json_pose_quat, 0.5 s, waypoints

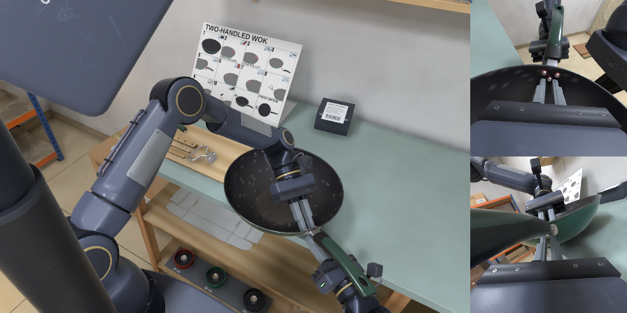R 424 -129 55, 54 84 7, 81 -50 -29, 7. L 447 -102 67, -52 -66 -55, -81 58 8, 12. Base. Camera -70 -199 746, 64 38 -67, 51 -86 0
{"right": {"position": [0.424, -0.129, 0.055], "rotation": [0.441, -0.641, -0.233, -0.583], "gripper": 0.007}, "left": {"position": [0.447, -0.102, 0.067], "rotation": [0.438, 0.419, -0.773, 0.187], "gripper": 0.012}, "base": [0.000, 0.000, 0.000]}

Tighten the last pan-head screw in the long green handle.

{"right": {"rotation": [0.447, -0.642, -0.229, -0.579], "gripper": 0.004}, "left": {"position": [0.444, -0.101, 0.067], "rotation": [0.471, 0.514, -0.711, 0.093], "gripper": 0.009}}
